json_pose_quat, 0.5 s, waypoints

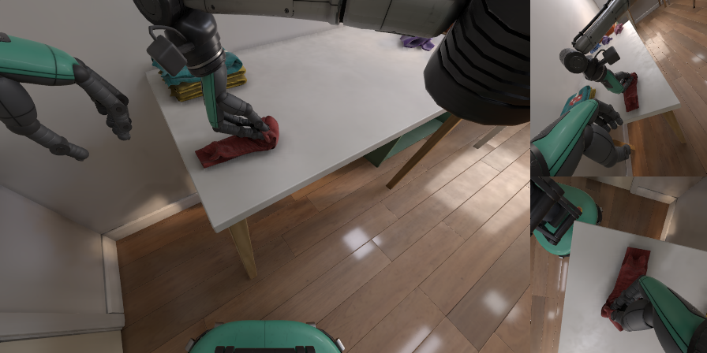R 538 9 843, 5 -82 -56, -3 56 -83, 0, tips 14 40 125, 22 52 126, 3 51 125, -13 47 122, -28 49 109. L 431 216 917, 0 -1 -100, -74 67 -1, 37, tips 15 -21 125, 21 -72 125, 4 -73 125, -12 -73 122, -28 -75 109. Base. Head 0 32. Camera 245 0 1087, 59 0 -80, 0 -100 0
{"right": {"position": [0.538, 0.009, 0.843], "rotation": [0.013, -0.026, 0.884, -0.467], "gripper": 0.000, "thumb": [0.014, 0.040, 0.125], "index": [0.022, 0.052, 0.126], "middle": [0.003, 0.051, 0.125], "ring": [-0.013, 0.047, 0.122], "little": [-0.028, 0.049, 0.109]}, "left": {"position": [0.431, 0.216, 0.917], "rotation": [0.001, 0.405, -0.914, 0.007], "gripper": 0.037, "thumb": [0.015, -0.021, 0.125], "index": [0.021, -0.072, 0.125], "middle": [0.004, -0.073, 0.125], "ring": [-0.012, -0.073, 0.122], "little": [-0.028, -0.075, 0.109]}, "base": [0.000, 0.000, 0.000], "head": [-0.001, 0.559]}

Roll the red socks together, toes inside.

{"right": {"position": [0.538, 0.017, 0.844], "rotation": [0.027, -0.055, 0.883, -0.466], "thumb": [0.020, 0.077, 0.105], "index": [0.019, 0.029, 0.115], "middle": [0.005, 0.042, 0.120], "little": [-0.028, 0.050, 0.109]}, "left": {"thumb": [0.015, -0.020, 0.124], "ring": [-0.012, -0.072, 0.122]}}
